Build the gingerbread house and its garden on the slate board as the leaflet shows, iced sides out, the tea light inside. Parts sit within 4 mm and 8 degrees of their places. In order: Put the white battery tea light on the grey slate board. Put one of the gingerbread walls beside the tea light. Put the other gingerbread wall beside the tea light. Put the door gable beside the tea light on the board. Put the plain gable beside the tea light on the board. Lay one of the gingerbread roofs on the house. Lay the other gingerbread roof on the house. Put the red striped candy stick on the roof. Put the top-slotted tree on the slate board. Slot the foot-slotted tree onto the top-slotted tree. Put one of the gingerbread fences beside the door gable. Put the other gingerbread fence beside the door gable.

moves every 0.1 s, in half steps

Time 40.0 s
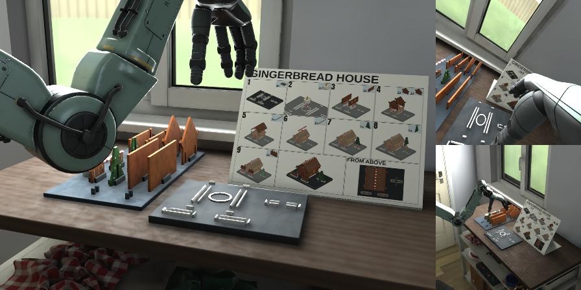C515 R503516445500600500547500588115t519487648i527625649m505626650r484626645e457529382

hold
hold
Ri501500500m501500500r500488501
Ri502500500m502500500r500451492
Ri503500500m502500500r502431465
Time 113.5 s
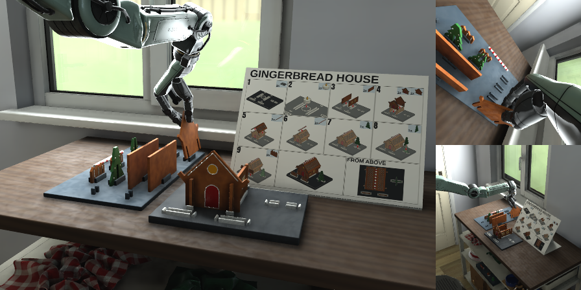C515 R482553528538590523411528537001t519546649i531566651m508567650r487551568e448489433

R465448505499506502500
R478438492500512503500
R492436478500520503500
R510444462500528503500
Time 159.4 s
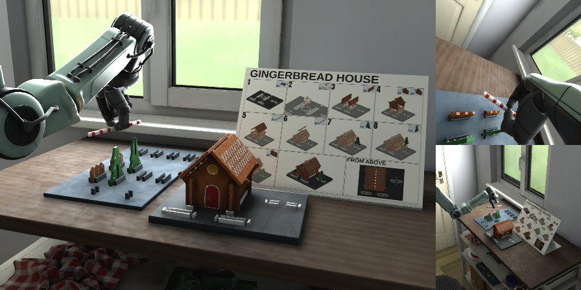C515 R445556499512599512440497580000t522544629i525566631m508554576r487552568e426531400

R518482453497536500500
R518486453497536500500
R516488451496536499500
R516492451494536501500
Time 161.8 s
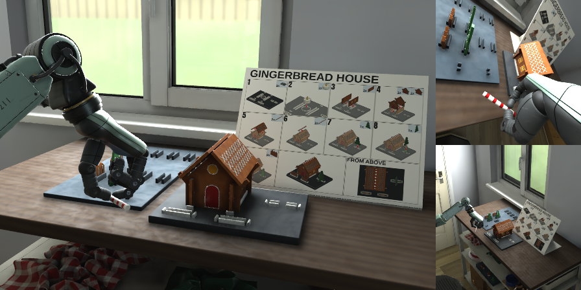C515 R458573424493597476583519552000t522544629i525566631m508554576r487552568e401545350

R500516474496512499500t501507497i502492495
R500508487t501506498
Rt501503499i501495497r500500499
R500498500498500499500
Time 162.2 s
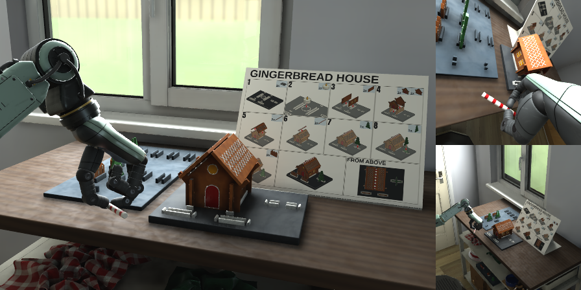C515 R458574422493596475585519549000t522544629i526566631m508554576r487552567e400545348

Ri500495497
hold
hold
R500492500e500490500
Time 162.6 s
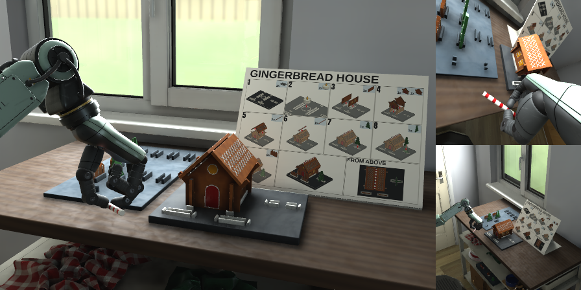C515 R458574422493596474585519549000t523543629i525566631m508554576r487552567e400545348

R500478500t500503499i501496498r500500501e500476500
R500464500m500500501e502464501
R500454500r500499502e502460504
R500450500i501496497e502460504
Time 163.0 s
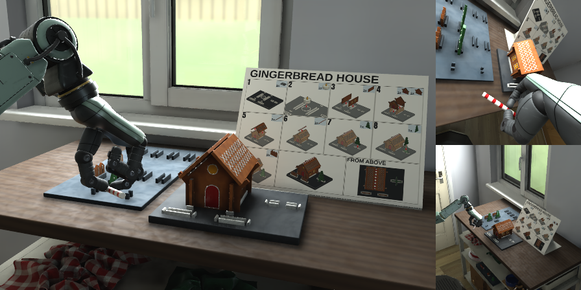C515 R459565422493596474585519549000t522543629i525566631m508554577r487551569e400538349

R500454500e502460504
R500460500e502460501
R500462500e500460500
R500462500e500460500
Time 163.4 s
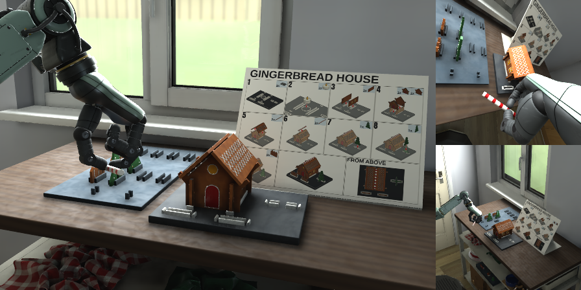C515 R459556422493596474585519549000t522543629i525566630m508554577r487551569e400529349

R500462500e500460500
R500460500e500460500
R500460500e500460500
R500464500e498460499
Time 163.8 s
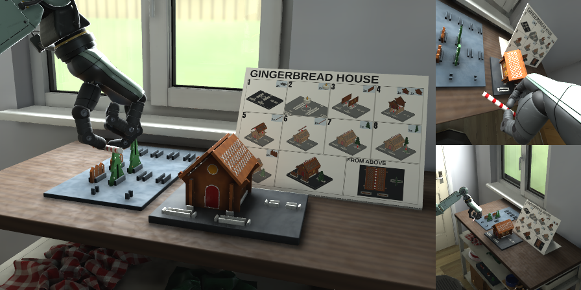C515 R459547422493596474585519549000t522543629i525566630m508554577r487551569e400520349

R500474500e498460496
R500486500e498474496
hold
hold
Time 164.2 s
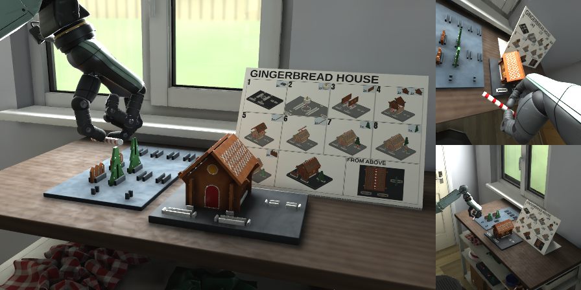C515 R459544422493596474585519549000t522543629i525566630m508554577r487551569e400514348

hold
hold
R509498508501506498500
R522498518503512497500
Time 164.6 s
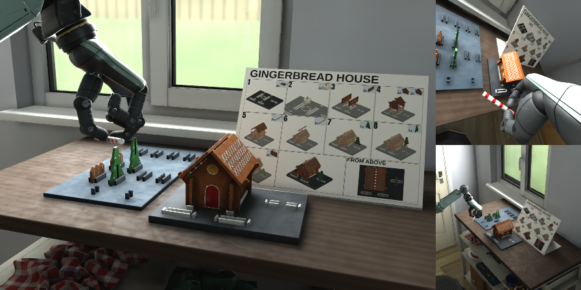C515 R460544423493597475587518546000t522543629i525566630m508554577r487551569e401515349

R539496531501518496500
R556494545502524494500
R567494551505530491500m500500501
R571494552503532490500t501505498i501495498m500501500r500501499
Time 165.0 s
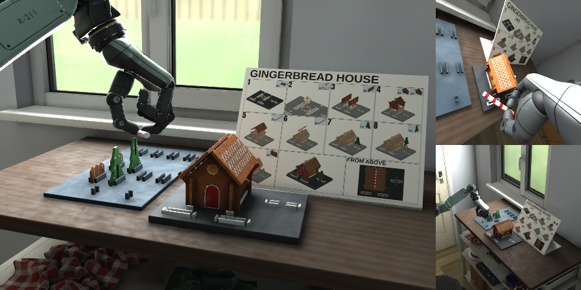C515 R473543433493597478595513528000t522543629i525566630m508554577r487551569e408514361

R571496552503532490500i501494497m500500499
R571500552502534488500t501506497
R571502549502534488500t501507497i501493496m500500499
R569504548502532488500t501508496i501492495r500500499
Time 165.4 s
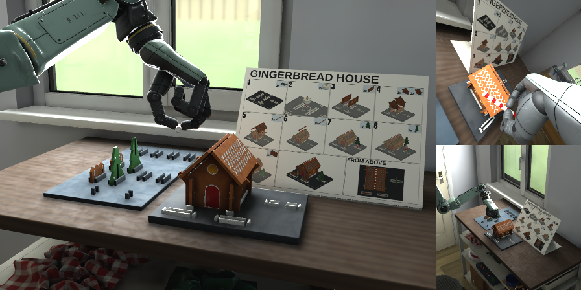C515 R489543445495598481600506503000t523543629i525566631m508554576r487552568e418511378

R566508543502532488500
R562508537502532488500
R557508531502530488500
R548508523502528488500
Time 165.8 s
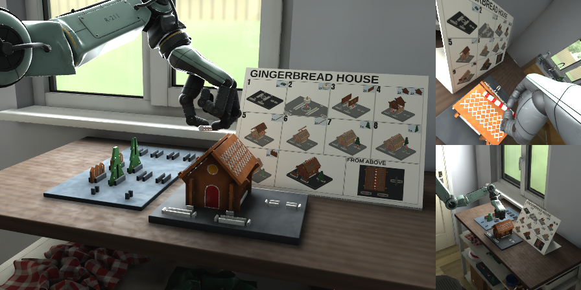C515 R502546453498598482598498479000t523543629i525566630m508554576r487552567e427504392

R533506514499520492500
R519502508499512494500
hold
R500500500501502498500
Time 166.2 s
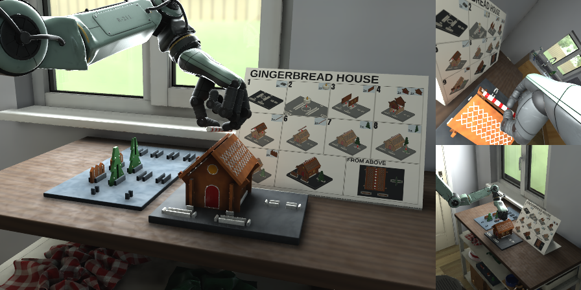C515 R506546454500598482595495471000t523543629i525566630m508554576r487552567e430501397

hold
R500500500
hold
R502500501503500500500
R500500500504500498500
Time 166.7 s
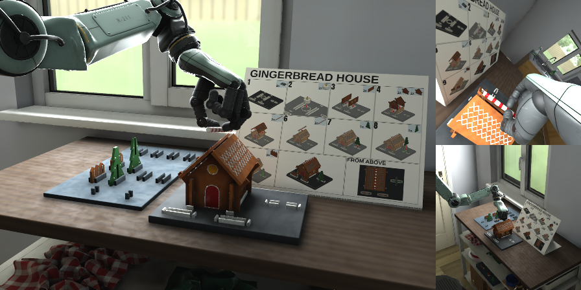C515 R506546454500598483595495470000t523543629i525566630m508554576r487552567e430501397

R501500498508498496500
R501502498511498496500
R503506497511500496500
R503508500510500498500
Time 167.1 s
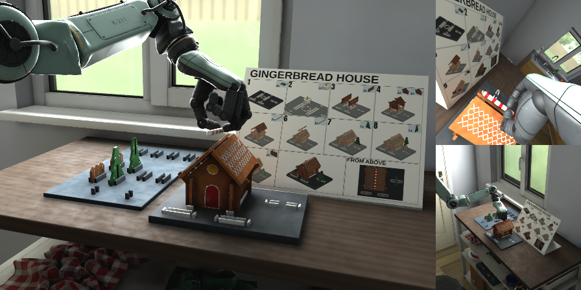C515 R507547454503599489595494471000t523543629i525566630m508554576r487552567e428503393

R502512501507498498500
R500514500
R500514500503500500500
R500514500
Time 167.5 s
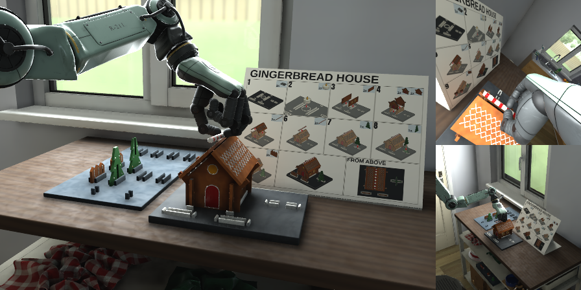C515 R507549454504600493596494471000t523543629i525566630m508554576r487552567e428504391

R500512500
R500508500t500505497i501495497
Rt500503498i501497498
Rm500500501r500500501
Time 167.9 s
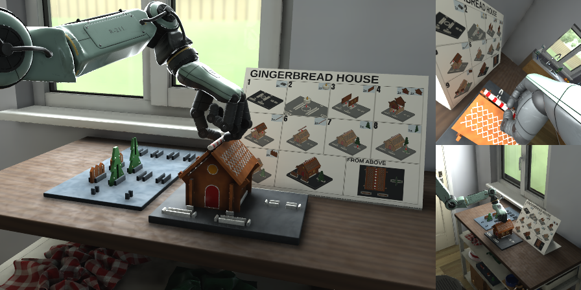C515 R507552455504600494595495471000t523543629i525566630m508554576r487552567e427505391

hold
hold
Rt500503499i500497499
Rt500501500i500499500
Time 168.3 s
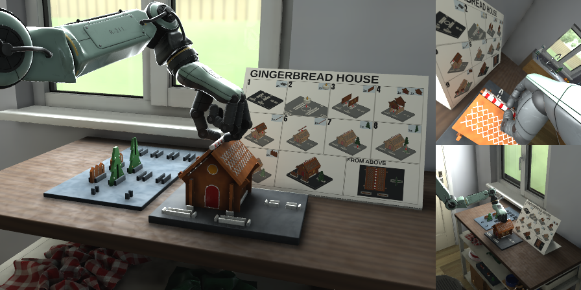C515 R507552455504600494596495471000t522543629i525566631m508554577r487552568e427505391

Rt500499500i500501500
hold
Rt500498500
Ri500502500
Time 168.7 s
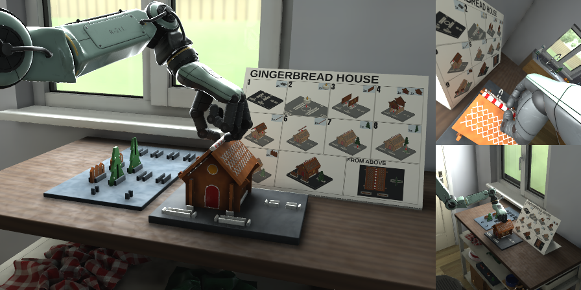C515 R507552455504600494595495471000t522542629i525567631m508554577r487552568e427505391

Rt500497500i499505500m500499502r500499501
Rt500495500i499507500m500499506r500498505
Rt500497500m500500507r500497508
Rm500500507r500498508
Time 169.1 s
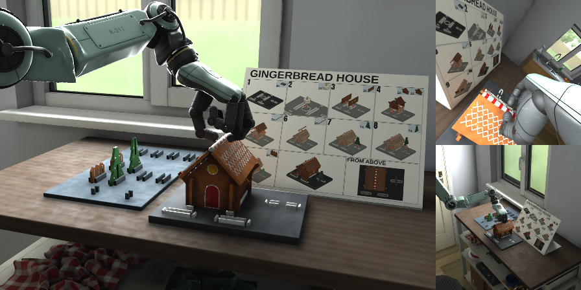C515 R507552455504600494595495471006t522538629i524574631m508553582r487549573e427505391

Rm500499506r500499506
Rm500499505
hold
Rr500500501
